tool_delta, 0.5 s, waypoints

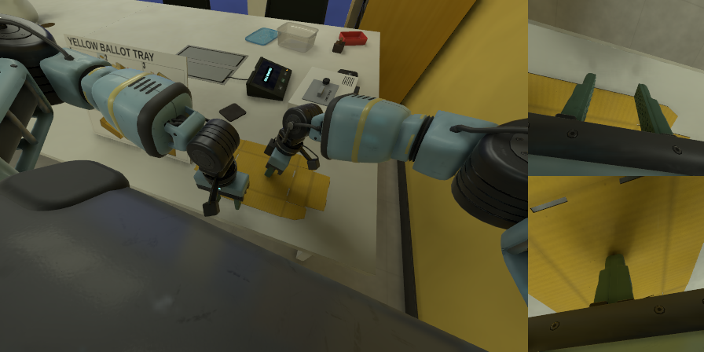R 16 463 305, -35 94 -4, -33 -16 -93, 0. L -98 439 196, -6 100 -6, -96 -4 29, 49. Camera 1229, 0 85 53, 100 0 0

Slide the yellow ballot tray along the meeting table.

R556495490500500500500 L498445501500500500500
